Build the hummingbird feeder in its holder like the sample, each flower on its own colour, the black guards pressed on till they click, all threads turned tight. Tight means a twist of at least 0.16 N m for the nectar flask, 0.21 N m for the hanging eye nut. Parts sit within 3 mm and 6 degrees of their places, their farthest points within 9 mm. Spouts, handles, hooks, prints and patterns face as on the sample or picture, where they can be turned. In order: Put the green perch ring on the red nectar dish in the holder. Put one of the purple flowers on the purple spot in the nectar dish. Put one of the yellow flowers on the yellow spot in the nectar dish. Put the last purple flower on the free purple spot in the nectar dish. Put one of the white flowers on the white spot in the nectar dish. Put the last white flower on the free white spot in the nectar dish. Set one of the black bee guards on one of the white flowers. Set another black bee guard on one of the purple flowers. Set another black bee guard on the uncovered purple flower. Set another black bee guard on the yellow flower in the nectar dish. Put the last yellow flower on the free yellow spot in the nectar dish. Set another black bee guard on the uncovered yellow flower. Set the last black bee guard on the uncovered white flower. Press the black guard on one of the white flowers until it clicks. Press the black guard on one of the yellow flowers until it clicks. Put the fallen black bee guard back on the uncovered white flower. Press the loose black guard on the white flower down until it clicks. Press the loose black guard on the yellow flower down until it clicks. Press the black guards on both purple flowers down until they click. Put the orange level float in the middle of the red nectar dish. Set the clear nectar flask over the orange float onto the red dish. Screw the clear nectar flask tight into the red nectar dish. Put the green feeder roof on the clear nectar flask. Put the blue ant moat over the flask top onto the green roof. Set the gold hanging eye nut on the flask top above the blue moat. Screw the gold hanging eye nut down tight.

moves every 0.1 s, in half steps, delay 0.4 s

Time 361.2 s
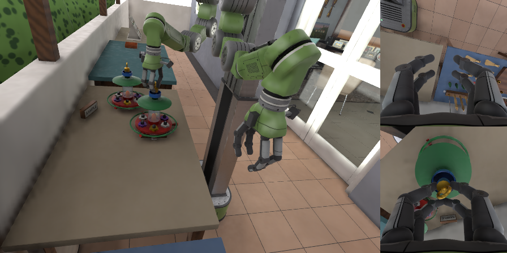C532 R469593469499600500467500406021t517482645i518518645m482505642r482495642e506551533 L548580348500600500538500408036t518526647i518474647m482474647r482526647e543537423

R502480502t501488501i500511501m500519504r500481504
R502466504t501491501i500508501m500518504r500482504
R502454504t500497500m500512502r500488502
R502448502
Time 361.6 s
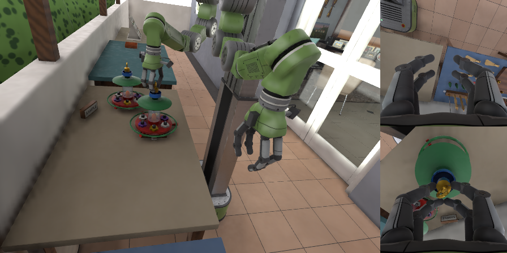C532 R469593469499600500465500406026t517479645i518521646m482508642r482492642e506551533 L548580348500600500538500408036t518526647i518474647m482474647r482526647e543537423

R502446502t500501500r500496501
R502444514498500502500m500502501
R504444537494500503500
R508444561487500507500
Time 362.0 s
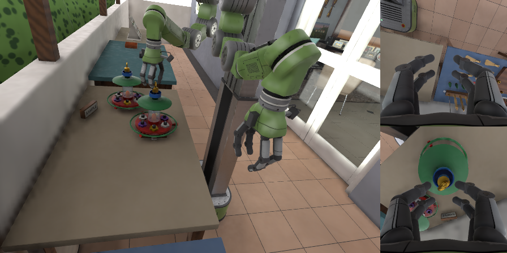C532 R469586469499600500465500406045t518469646i518530647m482528646r482472646e506548533 L548580348500600500538500408036t518526647i518474647m482474647r482526647e543537423

R511448584483500510500
R513462602483500510500e545522587
R512482612483500510500
R510504610483500510500
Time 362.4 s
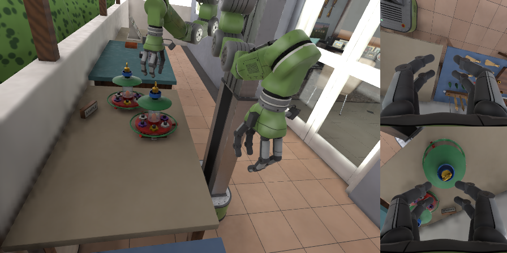C532 R469573474497600495465494406045t518470646i518530647m482530647r482470647e509541538 L548580348500600500538500408036t518526647i518474647m482474647r482526647e543537423

R511522600485500510500
R509536585485500510500
R507540565485500510500
R507536549485500508500
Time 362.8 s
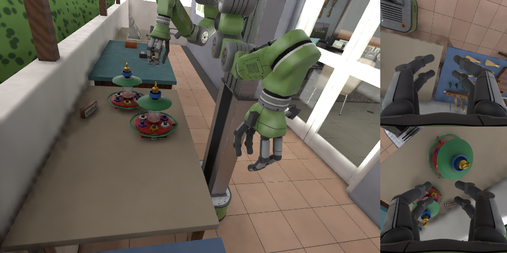C532 R471568493490598483466480408045t518470646i518530647m482530647r482470647e516546552 L548580349499600500538500408036t518526647i518474647m482474647r482526647e543538423

R504528535489500507500e551524534
R502516520493500505500
R503508510
R502502504
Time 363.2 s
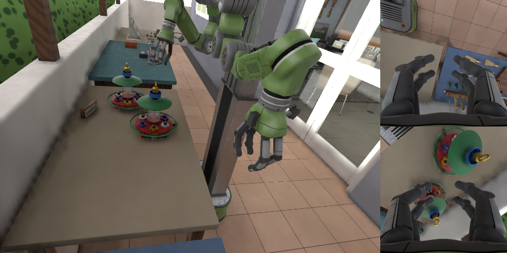C532 R472574508482594471469467411045t518470646i518530647m482530647r482470647e529559566 L548580348500600500538500408036t518526647i518474647m482474647r482526647e543538422

hold
hold
hold
hold
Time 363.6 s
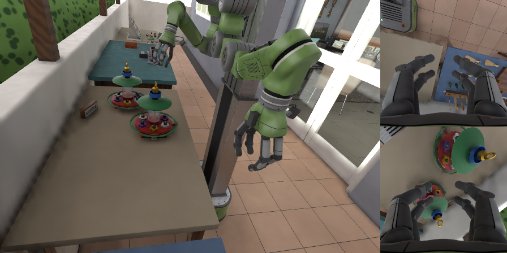C532 R473577511479592467470462413045t518470646i518530647m482530647r482470647e536563571 L548580348500600500538500408036t518526647i518474647m482474647r482526647e543538422

R500502504
R500504502
R500502502
hold
hold
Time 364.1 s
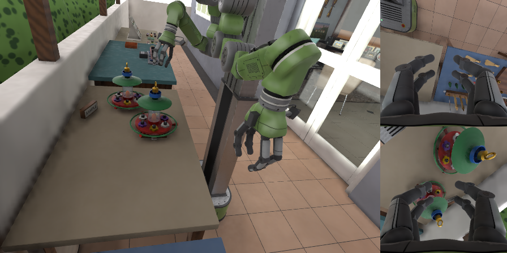C532 R473577511480592467470462413045t518470646i518530647m482530647r482470647e536563571 L548580348500600500538500408036t518526647i518474647m482474647r482526647e543538423

hold
hold
hold
hold
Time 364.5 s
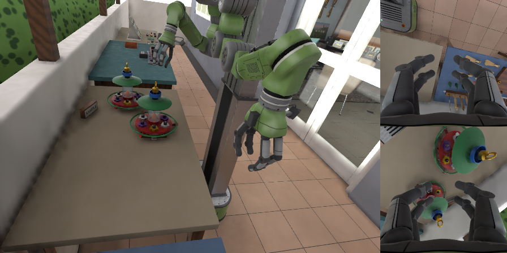C532 R473578511480592467470462413045t518470646i518530647m482530647r482470647e536563571 L548580348500600500538500408036t518526647i518474647m482474647r482526647e543538423

hold
hold
hold
hold
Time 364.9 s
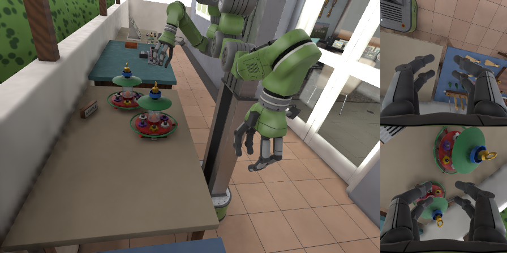C532 R473578511480592467470462413045t518470646i518530647m482530647r482470647e536563571 L548580348500600500538500408036t518526647i518474647m482474647r482526647e543538423

done
